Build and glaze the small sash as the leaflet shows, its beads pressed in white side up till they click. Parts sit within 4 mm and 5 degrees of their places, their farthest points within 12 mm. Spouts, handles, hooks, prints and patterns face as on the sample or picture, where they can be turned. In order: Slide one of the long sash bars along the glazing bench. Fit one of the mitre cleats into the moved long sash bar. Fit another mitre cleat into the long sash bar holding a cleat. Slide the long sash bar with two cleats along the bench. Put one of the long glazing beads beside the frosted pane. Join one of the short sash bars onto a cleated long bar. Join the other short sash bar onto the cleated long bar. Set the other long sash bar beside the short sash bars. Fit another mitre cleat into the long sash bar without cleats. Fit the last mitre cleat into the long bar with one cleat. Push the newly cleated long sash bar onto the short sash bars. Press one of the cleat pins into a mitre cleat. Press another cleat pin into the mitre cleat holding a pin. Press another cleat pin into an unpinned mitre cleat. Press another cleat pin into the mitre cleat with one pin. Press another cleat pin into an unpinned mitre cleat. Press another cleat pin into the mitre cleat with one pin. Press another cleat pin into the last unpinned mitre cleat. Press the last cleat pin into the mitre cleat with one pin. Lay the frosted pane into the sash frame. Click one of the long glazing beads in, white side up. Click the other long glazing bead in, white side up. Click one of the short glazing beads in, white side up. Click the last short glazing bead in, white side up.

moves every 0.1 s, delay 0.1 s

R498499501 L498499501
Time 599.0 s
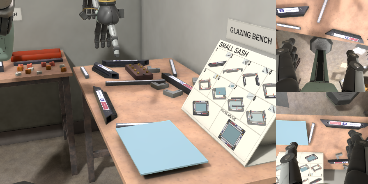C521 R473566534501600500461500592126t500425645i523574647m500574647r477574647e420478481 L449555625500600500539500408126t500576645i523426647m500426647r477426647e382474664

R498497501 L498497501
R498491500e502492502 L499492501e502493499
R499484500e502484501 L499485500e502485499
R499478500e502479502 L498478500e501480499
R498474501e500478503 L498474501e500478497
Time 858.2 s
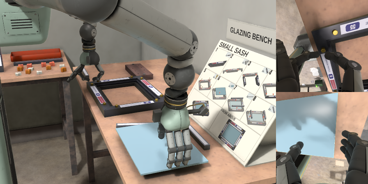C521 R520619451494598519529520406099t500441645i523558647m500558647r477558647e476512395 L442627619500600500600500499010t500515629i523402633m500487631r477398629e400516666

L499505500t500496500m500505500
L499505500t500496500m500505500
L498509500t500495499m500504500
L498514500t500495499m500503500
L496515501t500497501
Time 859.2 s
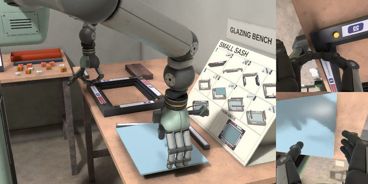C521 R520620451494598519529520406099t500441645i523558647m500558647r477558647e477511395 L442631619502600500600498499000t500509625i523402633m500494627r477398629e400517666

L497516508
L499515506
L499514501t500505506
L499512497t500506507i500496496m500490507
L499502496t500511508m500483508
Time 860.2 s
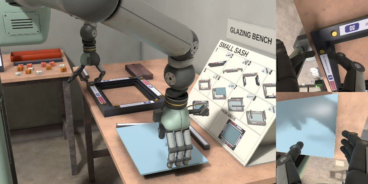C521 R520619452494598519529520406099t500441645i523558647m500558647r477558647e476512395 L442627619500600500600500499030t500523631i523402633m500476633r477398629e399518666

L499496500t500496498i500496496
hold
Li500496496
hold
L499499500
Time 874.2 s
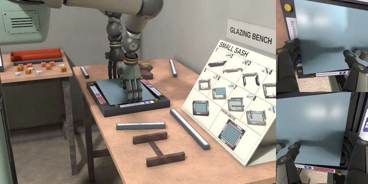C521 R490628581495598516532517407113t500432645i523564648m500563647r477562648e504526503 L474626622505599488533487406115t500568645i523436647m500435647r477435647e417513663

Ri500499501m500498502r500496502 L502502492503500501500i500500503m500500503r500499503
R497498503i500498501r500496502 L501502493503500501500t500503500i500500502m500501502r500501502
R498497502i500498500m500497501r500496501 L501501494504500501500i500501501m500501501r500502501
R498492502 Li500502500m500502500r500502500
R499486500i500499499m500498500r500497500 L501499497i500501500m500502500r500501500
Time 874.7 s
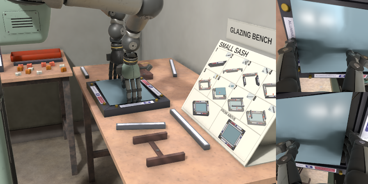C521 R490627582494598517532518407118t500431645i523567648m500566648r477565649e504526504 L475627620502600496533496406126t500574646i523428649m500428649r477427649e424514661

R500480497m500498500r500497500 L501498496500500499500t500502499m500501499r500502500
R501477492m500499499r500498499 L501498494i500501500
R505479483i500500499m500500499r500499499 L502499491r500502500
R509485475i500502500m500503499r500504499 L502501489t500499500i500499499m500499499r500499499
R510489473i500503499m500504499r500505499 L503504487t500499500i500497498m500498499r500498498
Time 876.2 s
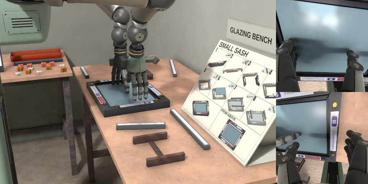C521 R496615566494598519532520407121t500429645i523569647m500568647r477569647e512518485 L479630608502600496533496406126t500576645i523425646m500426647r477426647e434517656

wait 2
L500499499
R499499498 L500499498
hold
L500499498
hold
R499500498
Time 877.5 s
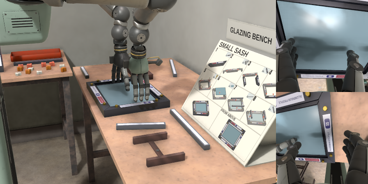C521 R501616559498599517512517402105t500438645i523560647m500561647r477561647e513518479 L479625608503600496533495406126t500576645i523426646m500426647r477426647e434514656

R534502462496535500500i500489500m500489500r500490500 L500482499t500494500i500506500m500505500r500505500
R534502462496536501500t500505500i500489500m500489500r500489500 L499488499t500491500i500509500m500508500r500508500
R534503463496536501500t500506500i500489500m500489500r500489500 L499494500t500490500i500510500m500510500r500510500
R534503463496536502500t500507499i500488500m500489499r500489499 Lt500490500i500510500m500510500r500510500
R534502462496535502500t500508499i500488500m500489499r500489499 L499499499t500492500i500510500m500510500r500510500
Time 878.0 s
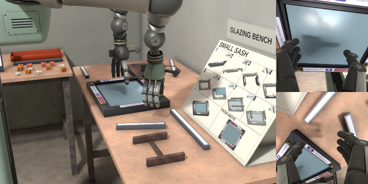C521 R518618540505599509454510412083t500446646i523545647m500546647r477547647e513520467 L479619608503600496533496406112t500566645i523437647m500437647r477437647e433511657

R535502462496536502500t500509500i500488500m500489500r500489500 Lt500493499i500511500m500510499r500510499
R535502463497535503500t500509500i500488500m500489500r500489500 Lt500494499i500511500m500510499r500510499
R534504463497534504500t500510500i500489500m500488500r500489500 Lt500494500i500511500m500510500r500511500
R528509469498529503500t500510500i500495500m500495500r500490500 Lt500493500i500511500m500511500r500511500
R520513477499521502500t500510500i500496500m500495500r500495500 Lt500491500i500512500m500511500r500511500
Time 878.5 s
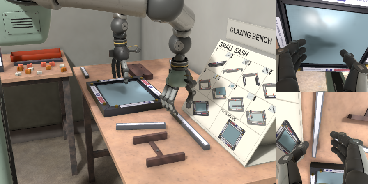C521 R537620520501600501409502458054t500458645i523528647m500529646r477530646e513521457 L479619608502600496533496406087t500556645i523453646m500452647r477452647e433511657

R511514487500512501500t500511500m500497500r500496500 Lt500490500i500512500m500512500r500511500
R504512495500505500500t500511500 Lt500490500i500512500m500512500r500511500
R500506499t500503500i500497500m500498500r500497500 Lt500490500i500512500m500512500r500512500
Rt500501500i500499500m500499500r500499500 Lt500490500i500505500m500511500r500511500
Rt500503500 Lt500490500i500505500m500505500r500505500
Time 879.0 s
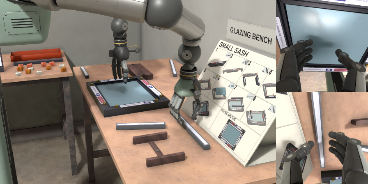C521 R542626515500600500403500474039t500469645i523525647m500525646r477525646e512525455 L479619608502600496533496406057t500544645i523471647m500469647r477469647e433511657

Rt500504499i500499500m500499500r500499500 Lt500490500i500504500m500504500r500504500
Rt500509498i500497499m500497499r500497499 Lt500489500
Rt500502500i500501500m500500501r500501500 Lt500497500m500502500r500502500
Rm500501500 Lt500489498i500506499m500507499r500507499
R500501499 Lt500497500i500500501m500501500r500501500
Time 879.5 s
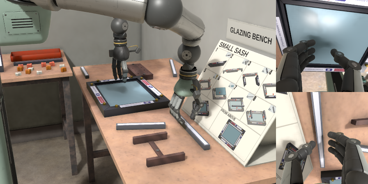C521 R542626515500600500404500474032t500474644i523524646m500524647r477524646e512525455 L479619608502600496533496406039t500532645i523475647m500475647r477475647e433511657

R503506497500501499500 Lt500498500i500499500
R505512495 Lt500499500m500497500
R503514496499501500500 Lm500498500r500498500
R501512499t500502500i500498500m500499500r500499500
R499508500t500505500i500495500m500496500r500496500 Lt500499500
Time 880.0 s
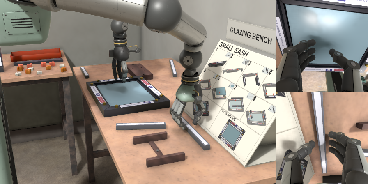C521 R543631514500600499403500475034t500473645i523525647m500525646r477525646e511527456 L479619608502600496533496406035t500528645i523475647m500475646r477475646e433511657

R499503499t500505500
R499500499t500505500i500495500m500496500r500496500
R499500499t500505500i500495500m500496500r500496500
R499501499t500505500i500495500m500496500r500496500
Rt500505500i500495500m500496500r500496500
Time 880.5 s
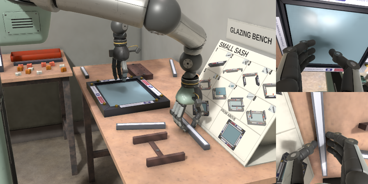C521 R543633514501600499403500475023t500480645i523518647m500520646r477520646e511529457 L479619608502600496533496406034t500527645i523475646m500475646r477475646e433511657

Rt500505500i500495500m500496500r500496500
Rt500499500i500500499m500496500r500496500
Rt500499499i500500499m500499500r500501500
Rt500509496i500495498m500497499r500497499
R499498499t500518493i500490498m500494498r500494498 L501499501500499500500
R499489499t500523490i500488496m500491496r500489496 L507499507500494500500
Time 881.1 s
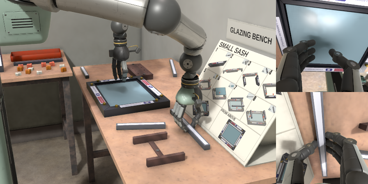C521 R544633514501600499403500475017t500482645i523516646m500516646r477517646e511529457 L479619608502600496533496406034t500527645i523475646m500475646r477475646e433511657

R498478500t500521491i500488496m500490496e502487496 L516499515501488500500
R493471503e503483497 L526499526501480501500
R486469509i500487495 L534498534501474501500
R474478517500499500500e503487507 L538498538500471500500
R462490524e503491514 L539499539500470500500
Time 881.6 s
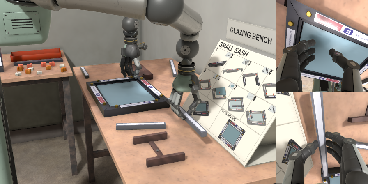C521 R539620517501600500403501475015t500484644i523516647m500516646r477517646e512523455 L493619621502600498563497422034t500527645i523475646m500475646r477475646e435511656

R456496528500498500500e503494520 L539499538501470501500
R454498529e503493526 L539498538501470501500
R454500528e501498528 L539498538501471500500
R454500528500499501500e500502529 L538498537501472500500
R454499529501498501500e499500534 L534500533501474500500
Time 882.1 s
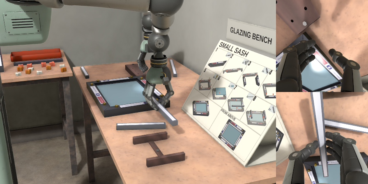C521 R516619533501600499404501473015t500484644i523516647m500516646r477517646e514519465 L515619643501600499595499468034t500527645i523475646m500475646r477475646e446513649

R455500529e498495536 L528503528501478500500
R455499529501498500500 L519504518501486500500
R456499526 L508508509501493500500
R462498523500499501500e493503532 L503504503501497499500
R468499519500499501500e493493531
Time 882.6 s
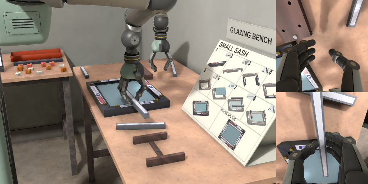C521 R492620549501600500405501470015t500484644i523516647m500516646r477517646e512519484 L526623654499600499600501497034t500527645i523475646m500475646r477475646e460520634

R479499513e494494523 L498498499
R488499507e496498513
R494500502
hold
hold
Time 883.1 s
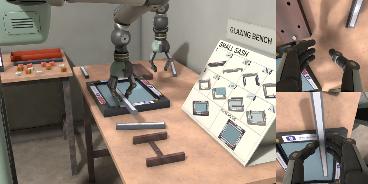C521 R484620555500600500405500469015t500484644i523516647m500516646r477517646e509517495 L526623654500600500600500497034t500527645i523475646m500475646r477475646e460520634

hold
Rt500519492r500488496
hold
hold
L497499498
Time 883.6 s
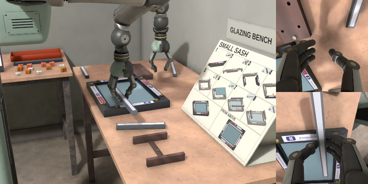C521 R484620555500600500405500469015t500484644i523515647m500516646r477516646e509517495 L526623654500600500600500497034t500527645i523475646m500475646r477475646e460520634

hold
hold
hold
B502502500
B509509500
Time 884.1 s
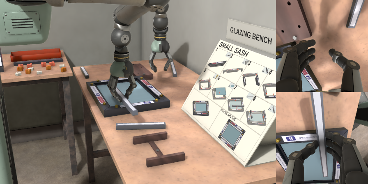C521 R484620555500600500405500469015t500484644i523515647m500516646r477516646e509517495 L526623654500600500600500497034t500527645i523475646m500475646r477475646e460520635

B518520500
B527530500
L500503504 B534537500
B538542500
B540545500
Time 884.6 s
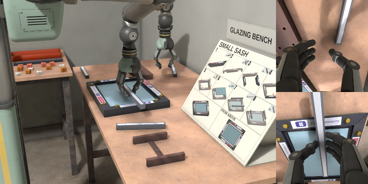C521 R492620572500600500405500469015t500484644i523515647m500516646r477516646e516517509 L534623671500600500600500497034t500527645i523475646m500475646r477475646e467521649

B541546500
Rt500519492i500486494r500489496 B539543500
R499498498 B535538500
B528531500
B520522500
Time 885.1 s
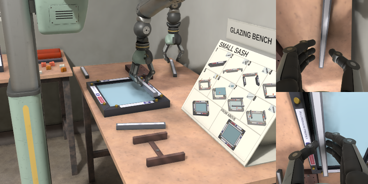C521 R506620601500600500405500469015t500483645i523515646m500516646r477516646e530517538 L548623700500600500600500497034t500527645i523475646m500475646r477475646e480520678

B512512500
hold
hold
hold
hold
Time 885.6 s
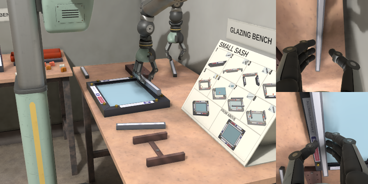C521 R508620605500600500405500469015t500483645i523515646m500516646r477516646e534517545 L550622704500600500600500497034t500527645i523475646m500475646r477475646e483520687

hold
hold
hold
hold
hold
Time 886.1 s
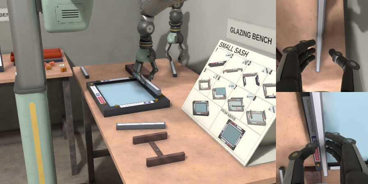C521 R508620606500600500405500469015t500483645i523515646m500516646r477516646e534517546 L550623705500600500600500497034t500527645i523475646m500475646r477475646e484520686

hold
R497501502502500501500
R494503505504501502500
R495508504504501501500
R498512501
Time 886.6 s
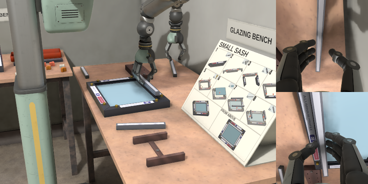C521 R507621607498600504405499470015t500483645i523515646m500516646r477516646e534518545 L550623705500600500600500497034t500527645i523475646m500475646r477475646e484520686

R501509494501500500500
R501504490
R501503493498500499500
R500505499495500498500
R500503503496500499500
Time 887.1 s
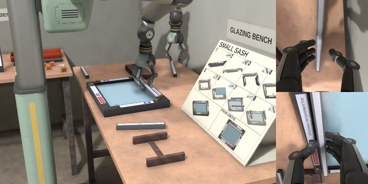C521 R508626605499600503405500470015t500483645i523515646m500516646r477516646e534521543 L550623705500600500600500497034t500527645i523475646m500475646r477475646e484520686

R502500503
R503499501
hold
hold
hold
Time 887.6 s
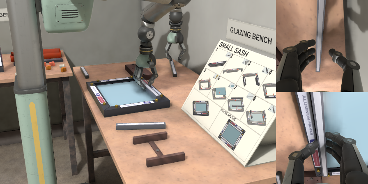C521 R508626606499600500405499470015t500483645i523515646m500516646r477516646e533522547 L550623705500600500600500497034t500527645i523475646m500475646r477475646e484520686

Rt500514495i500489496m500492497r500492497
R499498499t500505499i500496499m500497499r500497499
Rt500499500i500501500m500501500r500501500
hold
Rt500500499i500501500m500501500r500501500
Rt500500499i500501500m500501500r500501500
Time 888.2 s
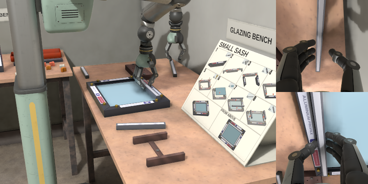C521 R508626606500600500405500470019t500481645i523517647m500517646r477517647e533522547 L550623705500600500600500497034t500527645i523475646m500475646r477475646e484520686

R499495500t500499500i500502500m500502500r500502500
R499491501t500501500i500498500m500499500r500498500
R499492500t500500501i500495500m500496500r500495500
R499496499499500500500t500501500
R499499498t500500499i500495500m500496500r500495500
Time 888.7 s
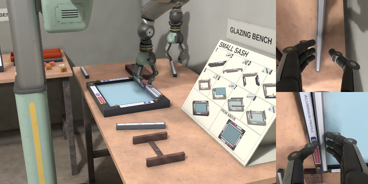C521 R508624607500600500405500470018t500481645i523515647m500516646r477516647e533520547 L550623705500600500600500497034t500527645i523475646m500475646r477475646e484520686

R499501499t500500499i500495500m500496500r500495500
Ri500495500m500496500r500495500
R499502498t500499500i500494500m500495500r500495500
R499504498i500494500m500495500r500495500
R500506498m500495500r500495500
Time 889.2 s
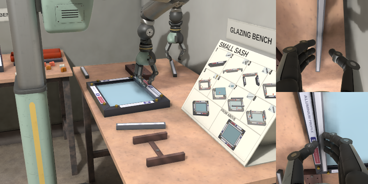C521 R508624607500600499405499470012t500481644i523509647m500511646r477509647e533520547 L550623705500600500600500497034t500527645i523475646m500475646r477475646e484520686

R500509498m500495500r500496500
R501513497t500504499i500498499m500498499r500498499
R502516497t500514495i500494497m500495497r500495497
R504518497t500522490i500491496m500492496r500491496
R503517497t500523489i500491497m500491497r500491497
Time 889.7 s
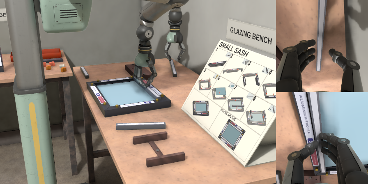C521 R507626607499600500405499470003t500484644i523501644m500504644r477502644e533522547 L549622705500600500600500497034t500527645i523475646m500475646r477475646e484521685

Rt500520491m500493498
Rt500517492r500497499
hold
R498513496i500500499
R499504497t500508496i500508502m500499501r500507502
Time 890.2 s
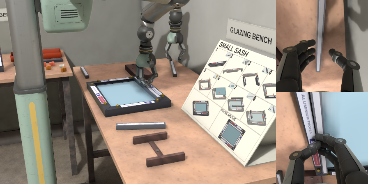C521 R509626607501600500405501470000t500490641i523492641m500503642r477494641e533522547 L550623705500600500600500497034t500527645i523475646m500475646r477475646e484521685

R499495499t500495501i500517504m500512504r500521505 L500500499
R499494499t500485504i500530506m500518505r500526506 L497505500
Rt500484504m500515503r500519503 L494511500
Rt500487503i500517502m500513501r500515501 L491517500501499500500
R499498499 L492520501
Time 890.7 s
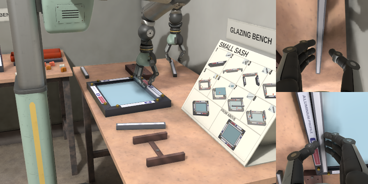C521 R509625607500600499405499470020t500480644i523517646m500517646r477517646e533521547 L550626705500600500600500497034t500527645i523475646m500475646r477475646e484522686

L495517500
L498512499t500499500i500502500m500501500r500501500
R500500499 L499505498t500495500i500505500m500504500r500505500
L498501498
L497500498i500505500m500504500r500505500
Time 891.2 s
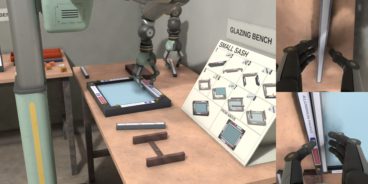C521 R509625607500600499405499470034t500474645i523525647m500525646r477525646e533521547 L548634706500600500600500498030t500525645i523478647m500477646r477477646e484527683

L497500499t500496500i500505500m500504500r500505500
L498500499t500496500i500505500m500504500r500505500
Lt500496500i500505500m500504500r500505500
Lt500496500i500505500m500504500r500505500
L498499498t500501500i500501500m500504500r500505500
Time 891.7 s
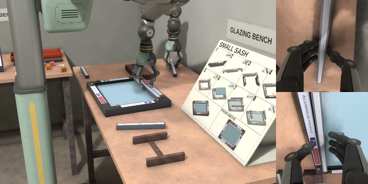C521 R509625607500600499405499470034t500473645i523525647m500525646r477525646e533521547 L548635706500600500600500498020t500520645i523484647m500482646r477483647e484528683

Lt500501500i500499500m500504500r500499500
Lm500505500
R499499497 Lt500499500i500501500m500499500r500501500
R500499488500496500500 L498497498t500491497i500505498m500503498r500506498
R501498477501490500500 L498493498t500483494i500509497m500507497r500510497
